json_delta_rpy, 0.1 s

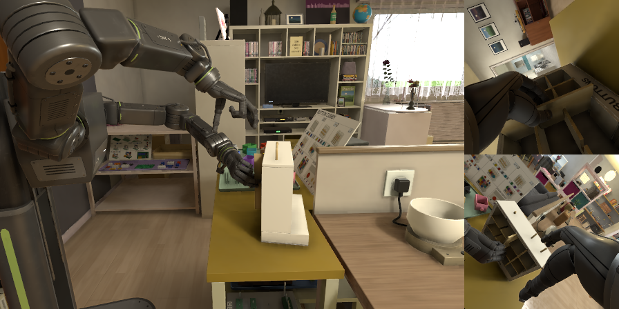R 485 -230 1082, 8 -2 -100, 99 -7 8, 81, tips 13 -11 103, 20 89 104, 5 90 105, -8 34 56, -18 32 50. L 567 -174 905, 77 -49 -40, 52 85 -4, 12, tips 12 -27 104, 20 -51 105, 5 -51 106, -8 -34 55, -18 -33 49. Base. Camera 304 -877 1200, 25 93 -27, 96 -26 -2

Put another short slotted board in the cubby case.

{"left": {"position": {"x": -7.6, "y": 3.7, "z": 0.2}}}
